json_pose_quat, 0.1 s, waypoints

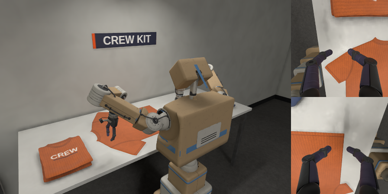R 395 -266 919, 0 0 -100, -100 0 0, 41, tips 0 -30 146, 0 27 147. L 335 386 953, 6 19 -98, 100 -1 6, 41, tips 0 31 146, 0 -27 147. Base. Camera -617 747 1633, 77 -51 -37, -55 -83 1
{"right": {"position": [0.395, -0.266, 0.919], "rotation": [0.000, -0.706, 0.708, 0.001], "gripper": 0.041, "thumb": [0.000, -0.030, 0.146], "index": [0.000, 0.027, 0.147]}, "left": {"position": [0.335, 0.386, 0.953], "rotation": [0.044, -0.704, -0.703, -0.090], "gripper": 0.041, "thumb": [0.000, 0.031, 0.146], "index": [0.000, -0.027, 0.147]}, "base": [0.000, 0.000, 0.000]}

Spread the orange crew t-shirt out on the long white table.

{"right": {"position": [0.396, -0.267, 0.900], "rotation": [-0.002, -0.706, 0.708, -0.002], "gripper": 0.028, "thumb": [0.000, -0.023, 0.145], "index": [0.000, 0.018, 0.144]}, "left": {"position": [0.321, 0.345, 0.931], "rotation": [0.033, -0.705, -0.705, -0.071], "gripper": 0.035, "thumb": [0.000, 0.027, 0.146]}}
